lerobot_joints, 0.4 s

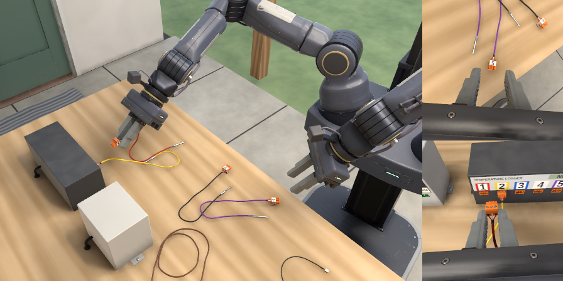R joints 74 56 76 90 76 -33 34, 622 -481 93, 81 -10 -58, -11 -99 2, 14. L joints -45 36 -18 107 27 20 139, 461 -86 94, 31 -47 -83, -74 -66 11, 32. Torso joints 478. Camera 1014 139 767, -55 -46 -69, -64 77 0
{"right_j1.pos": 73.9, "right_j2.pos": 55.7, "right_j3.pos": 76.4, "right_j4.pos": 89.9, "right_j5.pos": 76.3, "right_j6.pos": -32.5, "right_j7.pos": 34.3, "right_grip.pos": 13, "left_j1.pos": -45.4, "left_j2.pos": 36.3, "left_j3.pos": -17.9, "left_j4.pos": 106.6, "left_j5.pos": 26.7, "left_j6.pos": 19.8, "left_j7.pos": 139.5, "left_grip.pos": 29, "t1.pos": 478.2}

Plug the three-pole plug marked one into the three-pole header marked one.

{"right_j1.pos": 65.6, "right_j2.pos": 63.5, "right_j3.pos": 70.6, "right_j4.pos": 82.7, "right_j5.pos": 65.6, "right_j6.pos": -31.6, "right_j7.pos": 42.7, "right_grip.pos": 0, "left_j1.pos": -47.7, "left_j2.pos": 43.2, "left_j3.pos": -18.9, "left_j4.pos": 105.9, "left_j5.pos": 23.9, "left_j6.pos": 16.3, "left_j7.pos": 137.7, "left_grip.pos": 29, "t1.pos": 478.2}
